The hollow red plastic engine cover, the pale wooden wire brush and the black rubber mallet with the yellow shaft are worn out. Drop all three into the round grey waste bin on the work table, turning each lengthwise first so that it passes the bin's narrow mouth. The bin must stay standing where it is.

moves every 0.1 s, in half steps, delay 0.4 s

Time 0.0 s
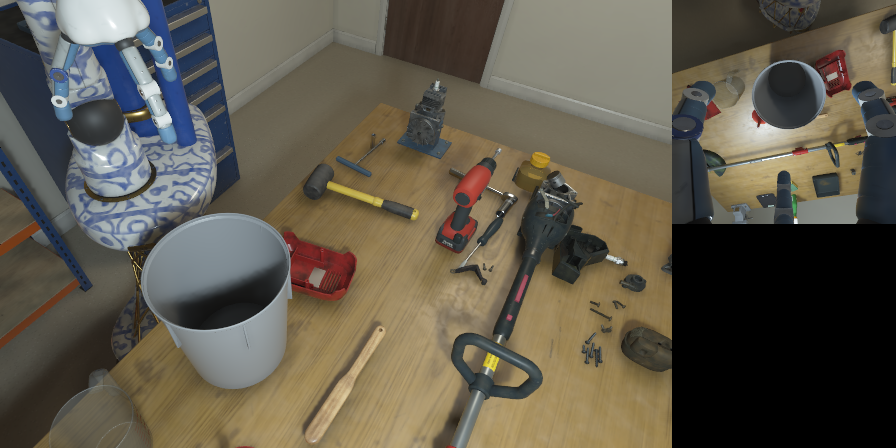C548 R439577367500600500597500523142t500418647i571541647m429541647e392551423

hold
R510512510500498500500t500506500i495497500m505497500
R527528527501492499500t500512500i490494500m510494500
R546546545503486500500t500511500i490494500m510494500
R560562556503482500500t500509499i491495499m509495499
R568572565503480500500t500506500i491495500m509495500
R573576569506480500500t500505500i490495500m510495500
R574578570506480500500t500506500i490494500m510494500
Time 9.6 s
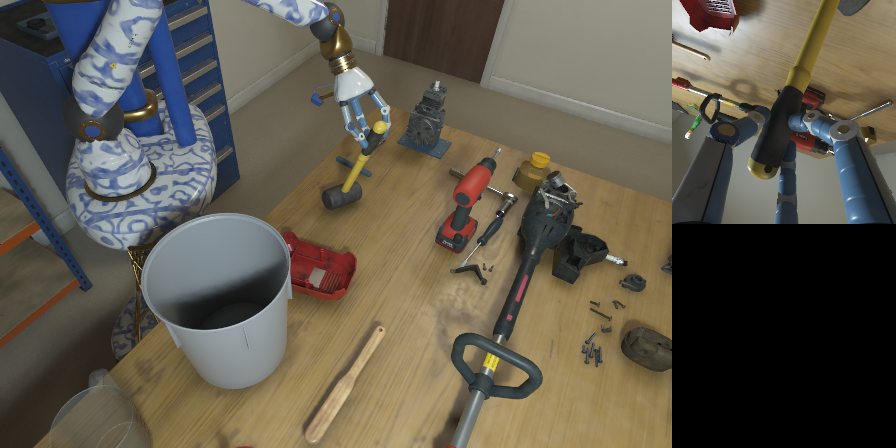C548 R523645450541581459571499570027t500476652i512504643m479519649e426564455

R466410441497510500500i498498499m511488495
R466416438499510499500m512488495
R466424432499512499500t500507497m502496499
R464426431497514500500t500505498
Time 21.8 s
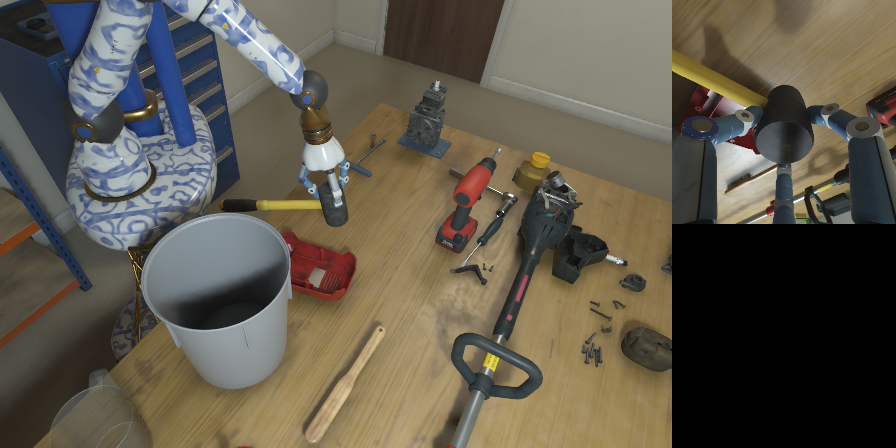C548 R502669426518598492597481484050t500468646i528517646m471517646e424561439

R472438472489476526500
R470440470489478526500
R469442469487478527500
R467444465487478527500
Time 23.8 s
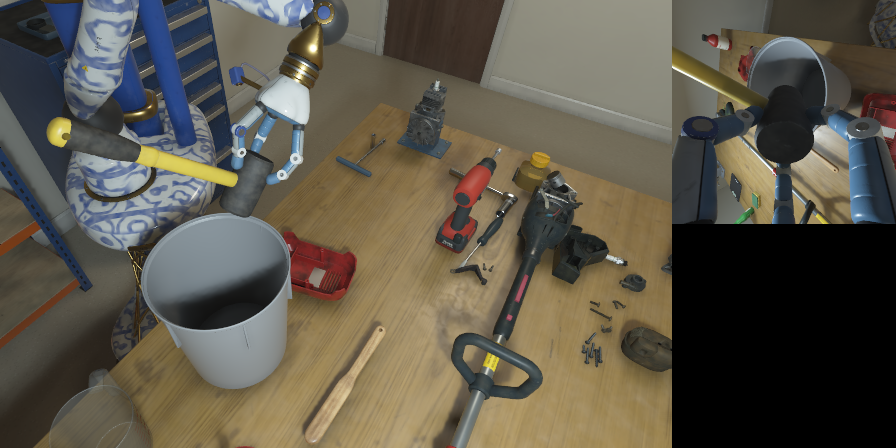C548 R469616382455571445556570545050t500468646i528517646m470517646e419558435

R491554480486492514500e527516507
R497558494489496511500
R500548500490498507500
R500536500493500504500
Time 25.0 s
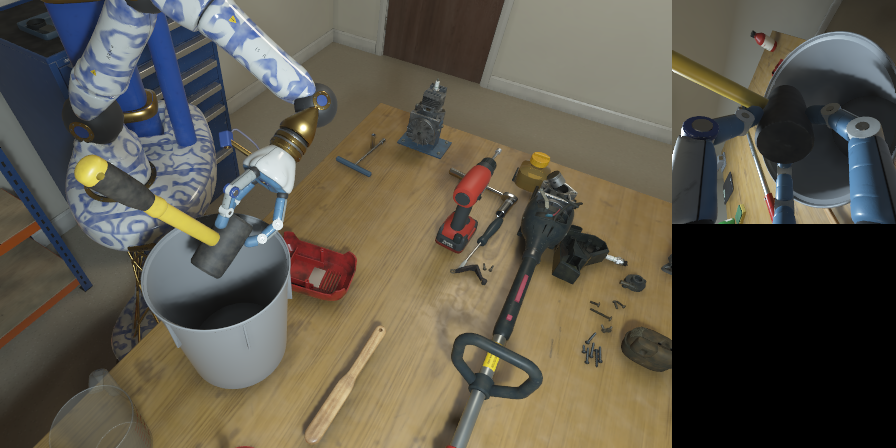C548 R462633365449546428526589537050t500468646i528517646m471518646e427564433

Ri519511501m481511501
Rt500499500i520511498m480511498
Ri518510497m481510497
Ri513507499m486507499
Rm494503500
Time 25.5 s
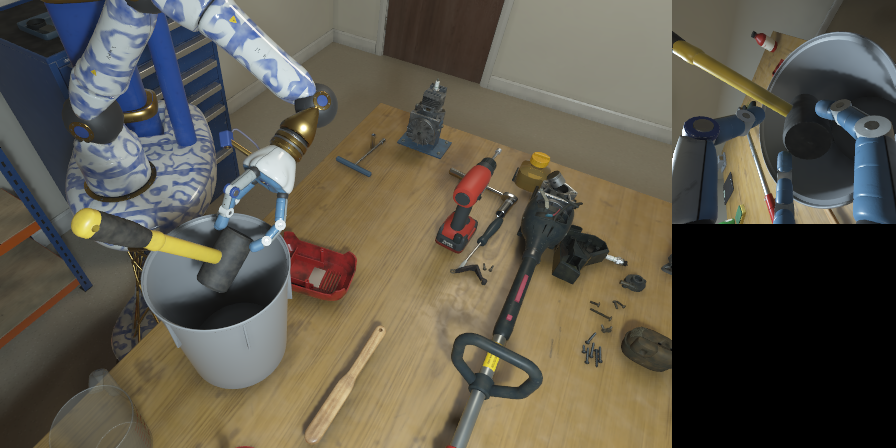C548 R462633365448545427526589537070t500469646i542525648m458526648e427564433

Rm499500500
hold
hold
hold
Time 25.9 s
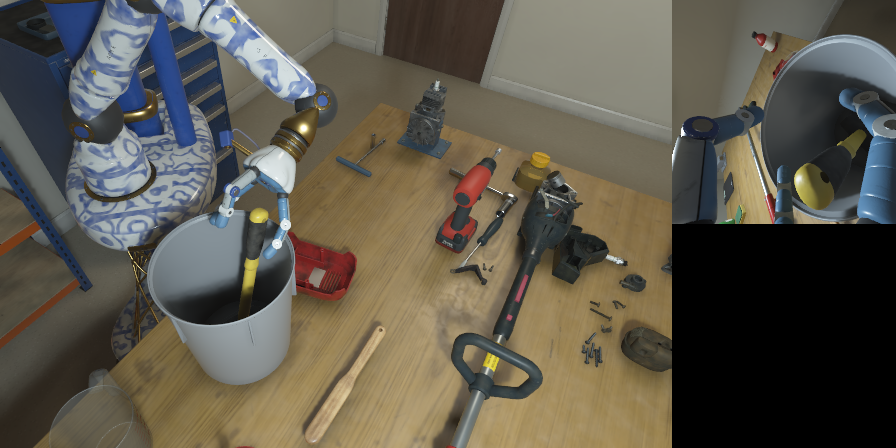C548 R462633365448545427526589537100t500468646i561535646m438536647e427564434

hold
hold
hold
hold
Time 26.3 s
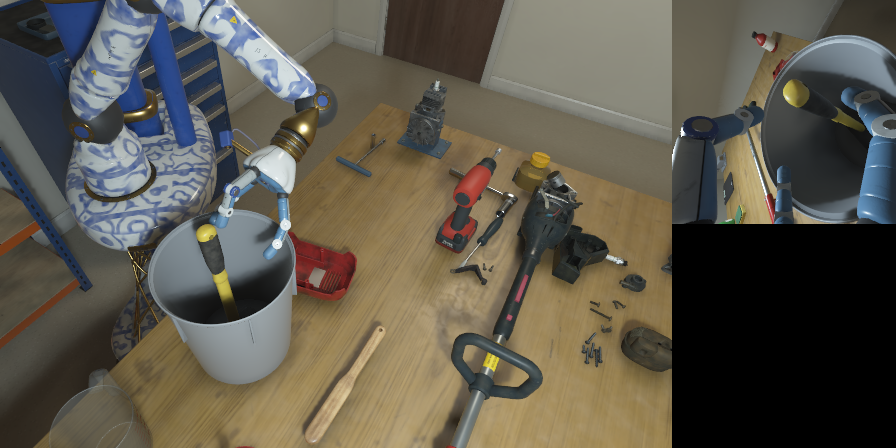C548 R462633365448545427526589537100t500468646i562536647m438536647e427564434

hold
hold
R503470508501504496500t500490500i499499500m502499500
R509444517501510493500i494496500m506496500
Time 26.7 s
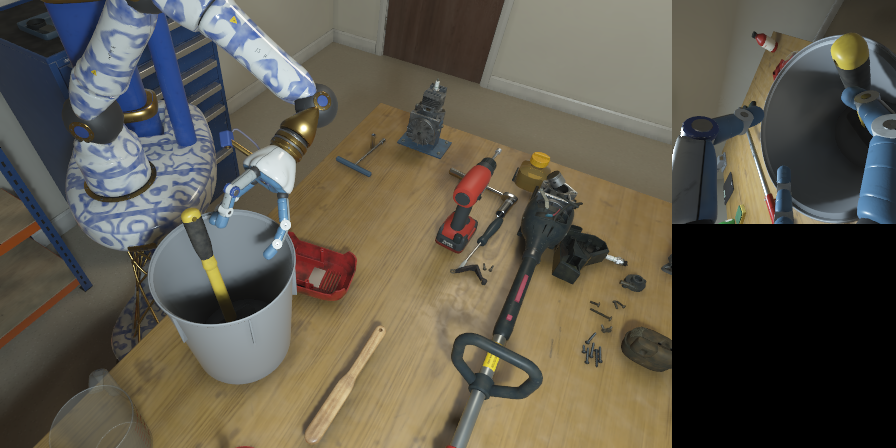C548 R462633365448545427526589537100t500468646i562536647m438536647e427564434

R517442537503526483500i490494500m511494500
R526458554504542473500t500497500i490494500m511494500
R530486561503550466500i490494500m511494500
R529512562500554466500i489494500m511494500
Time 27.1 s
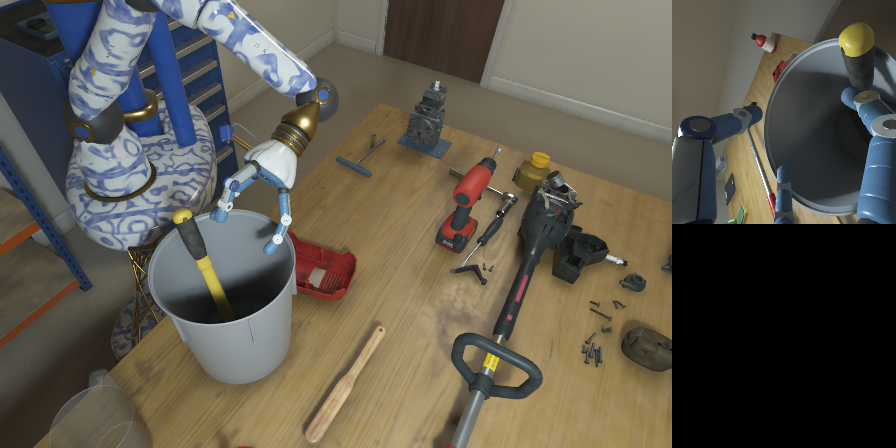C548 R462629366448547429529588537102t500463646i561535647m439535647e426563434

R530530561497558466500i489494500m511494500
R530540558497558466500i489494500m510494500
R529548556496558467500t500504500i496498500m504498500
R529550554494558469500t500514497i485491497m515491497
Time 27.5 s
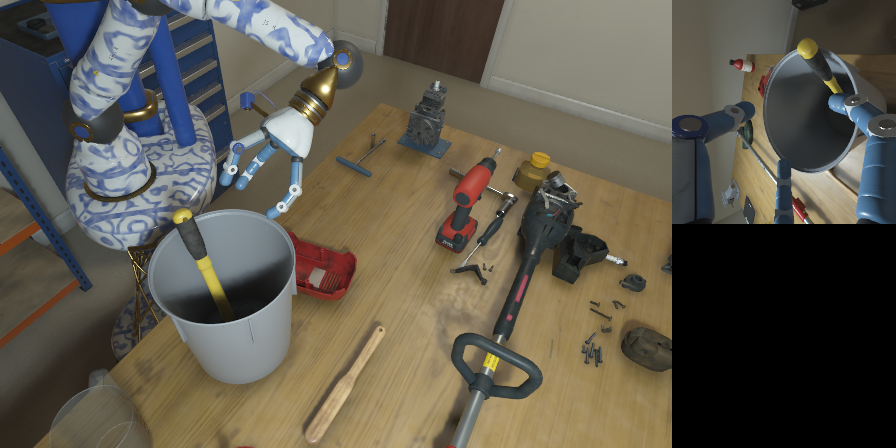C548 R467623378440559447556579525087t500458646i549528647m452528647e429565434

R530552549493560470500t500499500i497498500m502499500
R530554546491562472500
R530556541493562473500
R529556537494562475500
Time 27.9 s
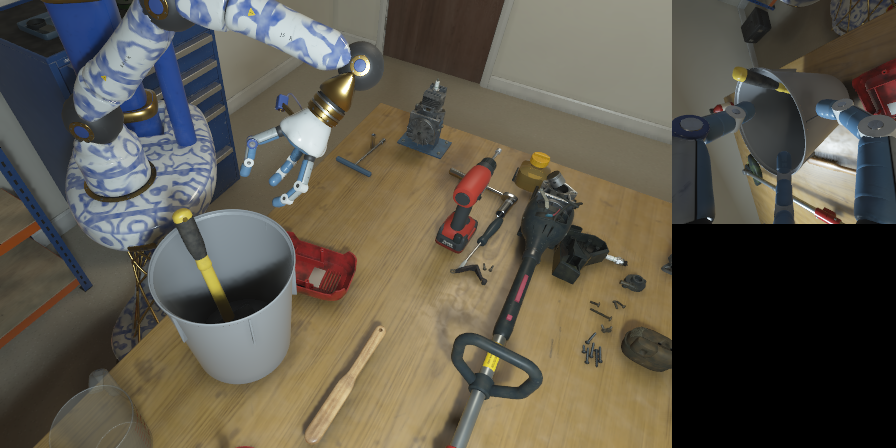C548 R474632391438573470577563493070t500460646i539523647m462522647e435570433

R527556532494562475500i501501500e504506501
R527556527494562475500e500500503
R526554522491562475500
R524552518491562475500
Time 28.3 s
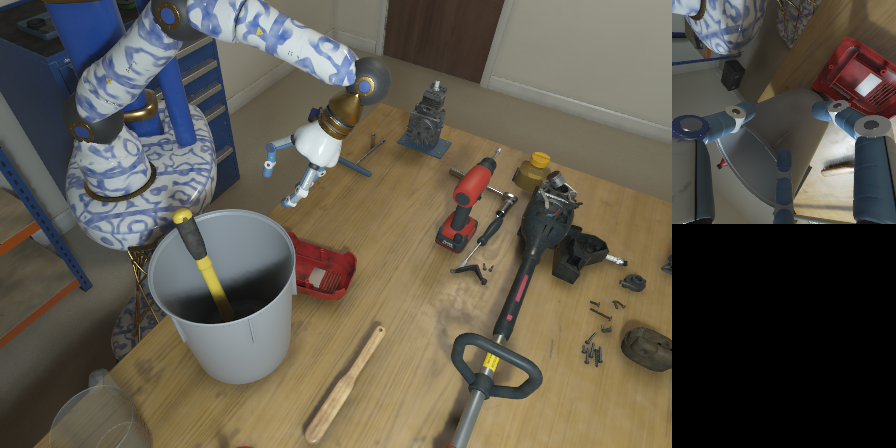C548 R481644401445583492576546454067t500458646i536520647m464521646e439574432

R523550514490562476500
R523550511490562476500
R521550510489562477500
R520550508486562477500
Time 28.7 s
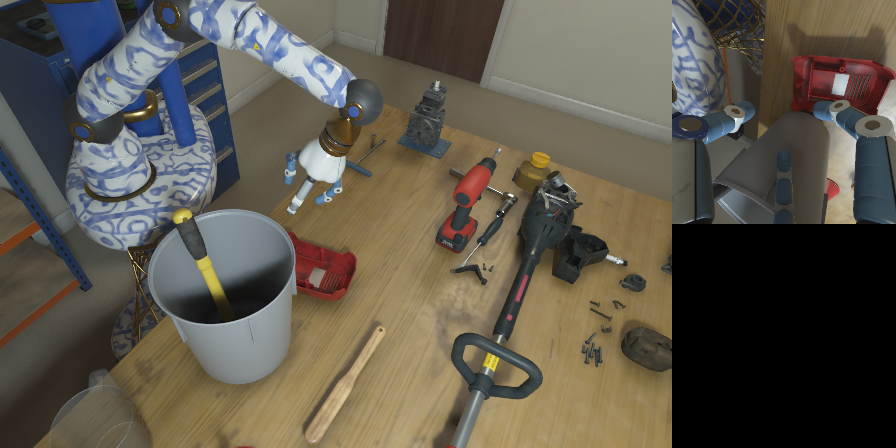C548 R487656407461592508554530421068t500458646i536521647m464521647e440575432

R521554507483560480500
R520558506482558482500
R517558503483552483500
R513558504484544487500e513512532
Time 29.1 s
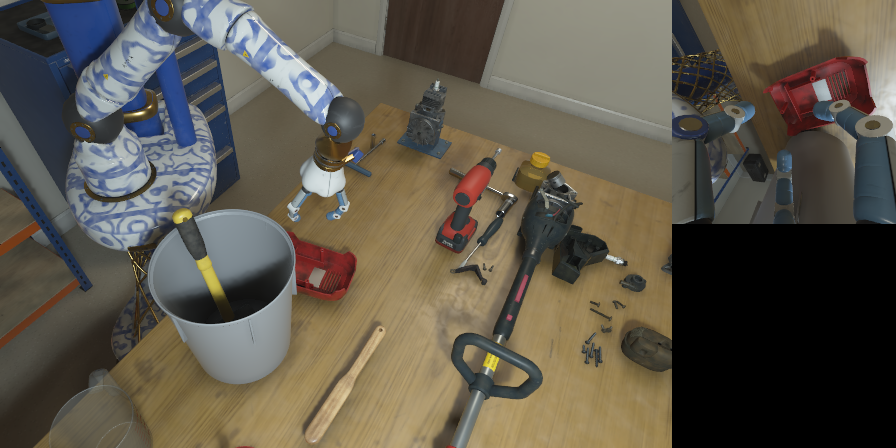C548 R492667410481597514516517403068t500458646i536521647m464521647e438573434

R509556503489530492500e519520527
R504552501493518496500
R501532499497508497500
hold
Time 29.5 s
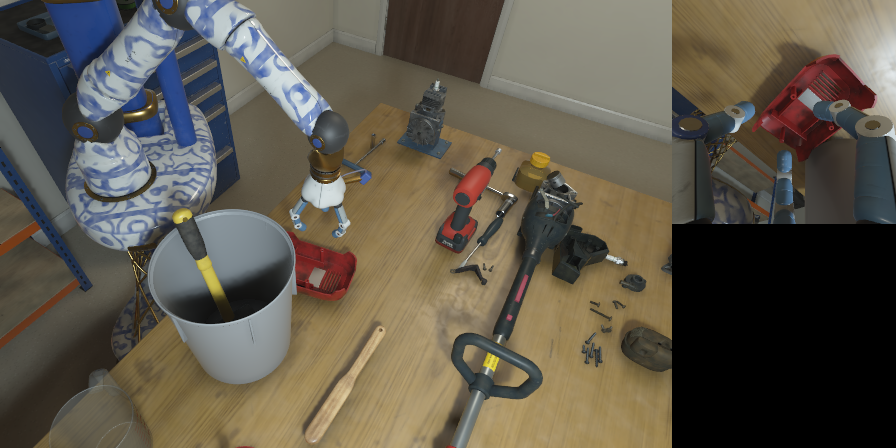C548 R497679411497600506477505403068t500458646i536521647m464521647e438572439

R499500501499500499500
hold
hold
R503528500500502500500t500502500i498499500m502498500
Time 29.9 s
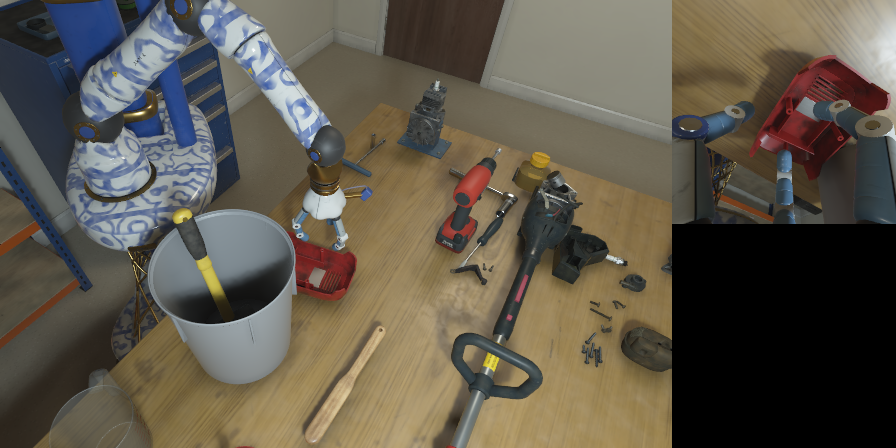C548 R498688411500600502466502406068t500458646i536521647m464521647e441576442

R504558501500504500500t500508500i493496500m504497500
R506566500500504500500t500510500i491495500
R503554500t500505500i496497500m504498500
R500540500t500504500i496498500m504498500
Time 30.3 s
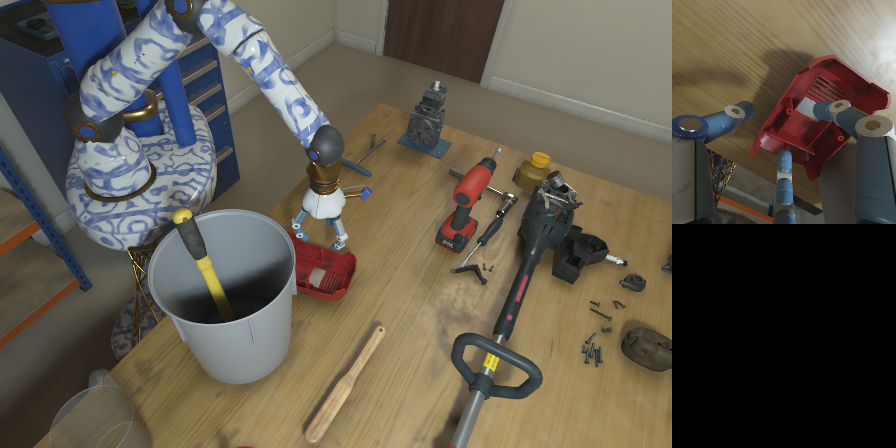C548 R498688411500600501466501406068t500458646i536521647m464521647e441576443

R500528500m504498500
R499514501i496498499m503498499
Rt500509497i488493496m511494496
Rt500501500i498499500m502499500
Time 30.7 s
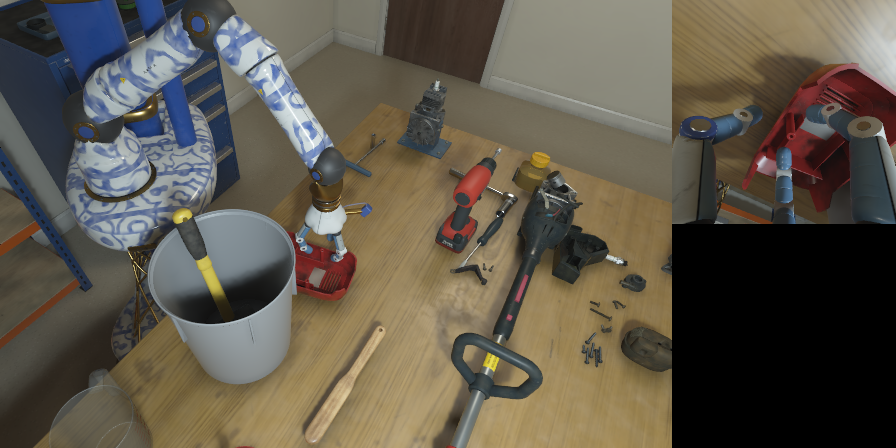C548 R499701411500600501463501407054t500466646i530517647m468518647e447583442

Rt500498501i503501501
Rt500499502i502501502m498501502
Rt500503501i498498501m502499501
Rt500505500i496498500
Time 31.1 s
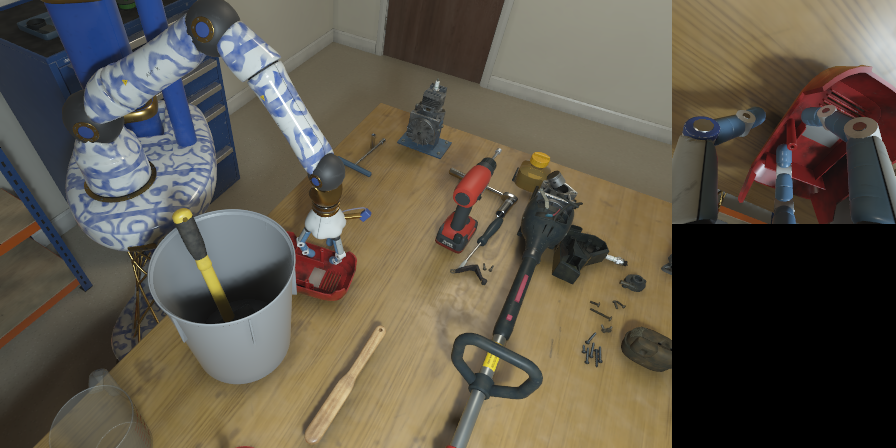C548 R499704411500600501463501407039t500472645i522513645m475514645e448585441

Rt500506500i496498500m504498500
Rt500506500i496498500m504497500
Rt500505500i496498500m504497500
Rt500505500i496498500m504498500
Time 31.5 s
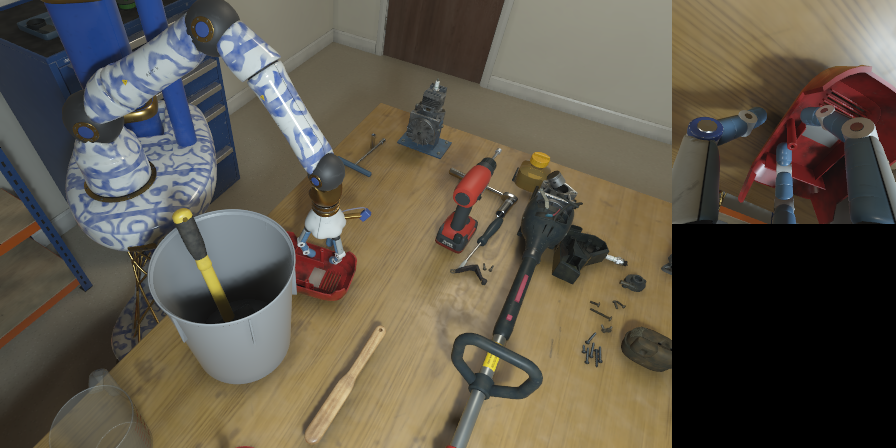C548 R499704411500600501463501407040t500472647i524513647m475515647e448585441

Rt500505500i496498500m504498500
Rt500505500i496498500m504498500
Rt500505500i496497500m504498500
Rt500505500i496497500m504498500
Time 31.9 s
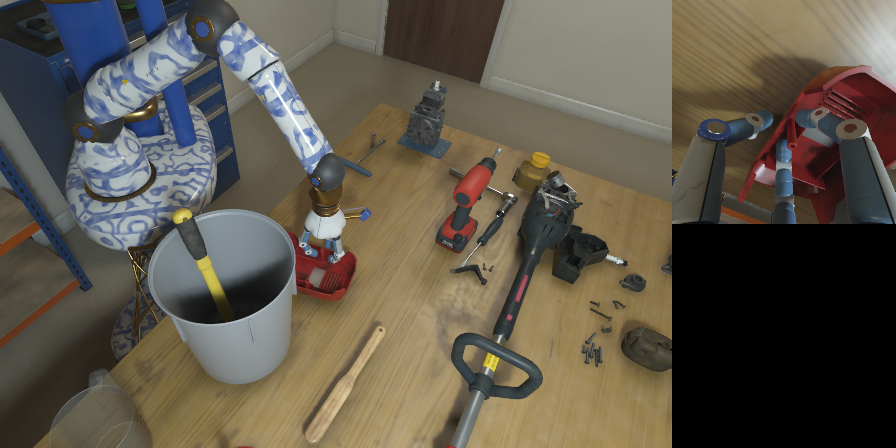C548 R499704411500600501463501407029t500479647i519511647m479512647e448585441

Rt500505500i496497500m504497500
Rt500505500i495498500m504497500
Rt500500499i495498500m505497500
Ri495498500m505498500
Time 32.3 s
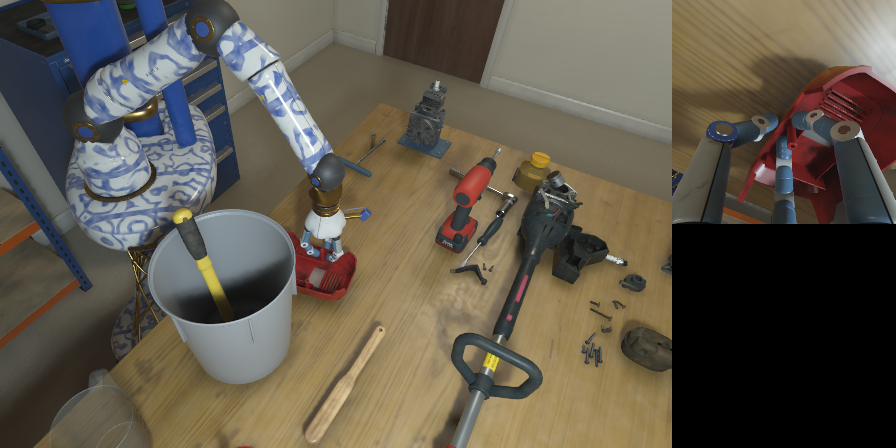C548 R499704411500600501463501407018t500485647i515509647m483510647e448585441

Ri495497500m501500500
Ri495496499
Ri498498499m502499499
R500500500t500511494i485491489m517491490
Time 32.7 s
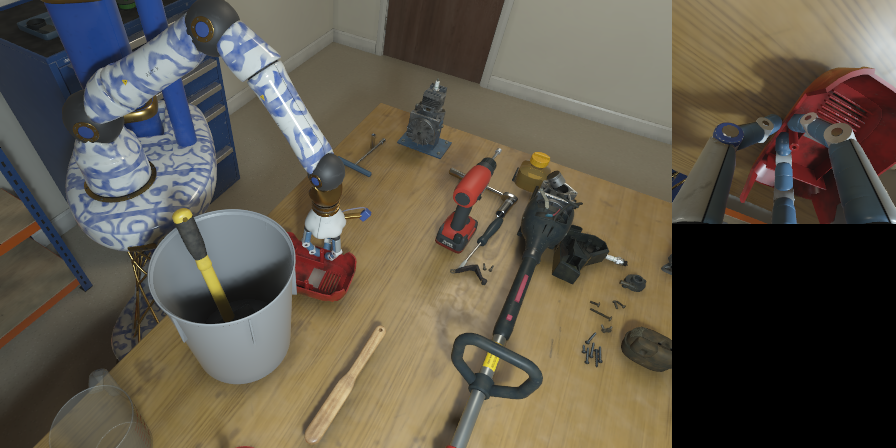C548 R499704411500600501463501407010t500488647i510506647m487507647e448585441

Rt500522487i473484476m530484477
Rt500528480i466480465m536481466
Rt500527482i468480468m534482469
R500498500t500522486i474483476m527484477
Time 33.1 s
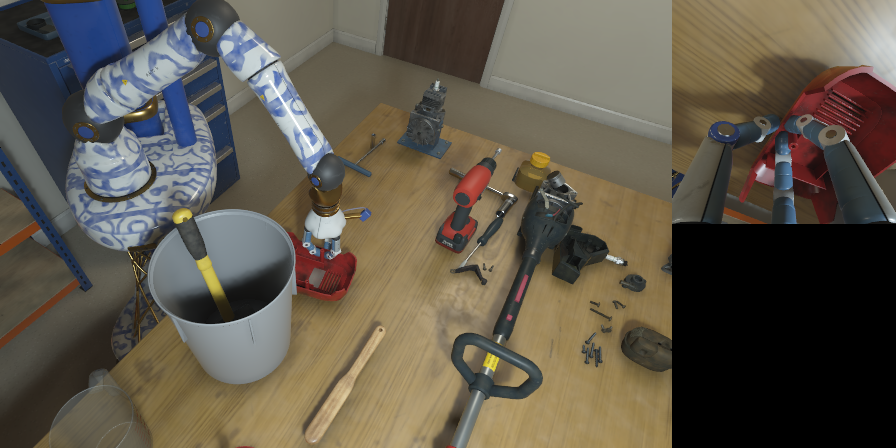C548 R499704411500600501463501407008t500487646i507505647m488506647e448585441

R500480500t500519488i477484479m524485480
R497458503501500501500
R494432509501498504500
R493414513501494507500t500517490i479485481m523487481
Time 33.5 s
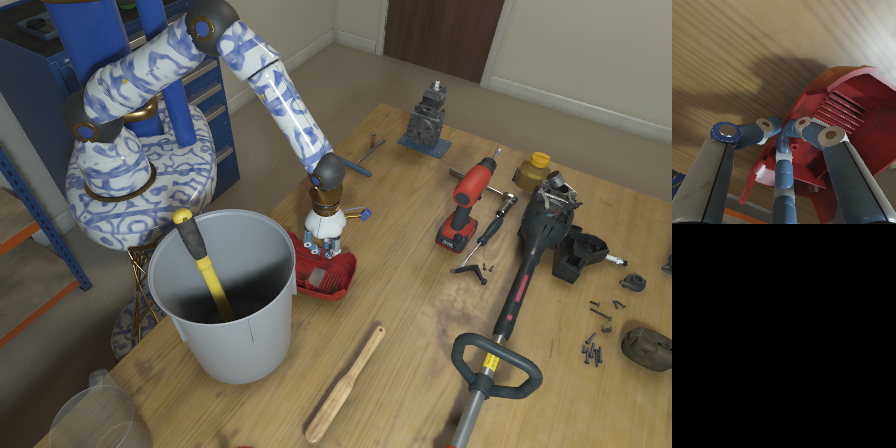C548 R499704411500600501463501407000t500490644i504504645m493504645e448585441

R487402518500490514500t500519488i476483478m527485478
R482394524500488520500t500522486i473482474m530484474
R478392528499484524500t500524483i471480469m532482469
R475394528499480527500i471480470e479482521
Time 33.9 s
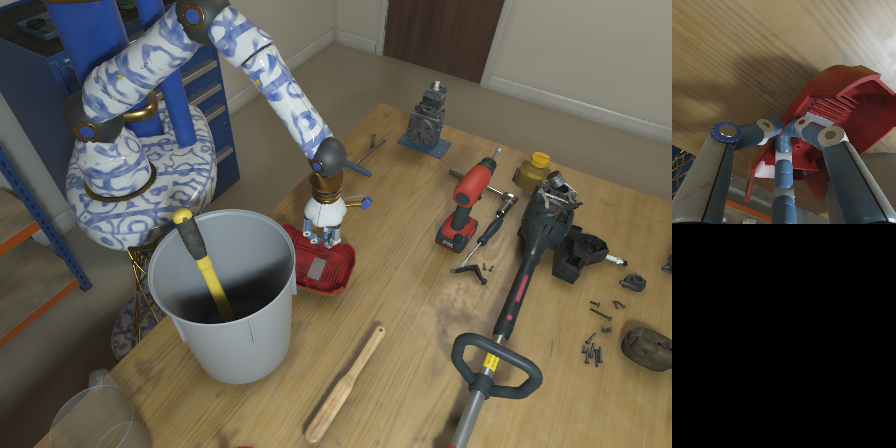C548 R498693412498600501465501406000t500491644i504503645m493503645e445580443

R472398526497478528500
R469402523495476531500t500524484
R466408514495474531500
R465416507495474531500
